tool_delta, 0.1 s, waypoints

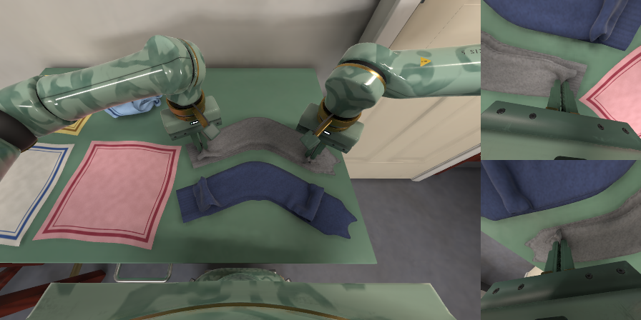R 177 384 242, 0 100 0, -84 0 54, 4. L -99 383 266, 1 100 -1, -92 1 -39, 4. Base. Head 0 60. Camera 1189, 0 87 50, 100 0 0

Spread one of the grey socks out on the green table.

R501500505500500500502 L501500504500500500502 B500500500 E500497
